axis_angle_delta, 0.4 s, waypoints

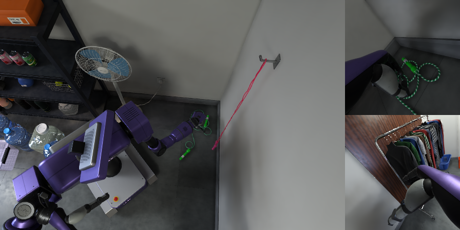R 530 -47 1234, 30 84 -46, 94 -35 -3, 168, tips 26 -19 216, 37 182 218, 7 183 219, -22 184 213, -49 181 180. L 154 1016 60, 0 -1 -100, 33 -94 1, 12, tips 29 -55 195, 30 -110 198, 11 -76 130, -17 -71 116, -38 -68 104. Camera 701 188 2328, -33 26 -91, 63 78 0

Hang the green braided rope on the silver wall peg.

right thumb: 0.0 0.0 0.0; index: 0.0 0.0 0.0; middle: 0.0 0.0 0.0; ring: 0.0 0.0 0.0
left position: 1.5 0.7 -2.5; rotation: 0.00 0.12 -0.99 0.5; gripper: 1.2; thumb: 0.0 -0.1 0.0; index: 0.0 -0.1 0.0; middle: 0.0 0.0 0.1; ring: 0.0 0.0 -0.1; little: 0.0 0.0 0.0
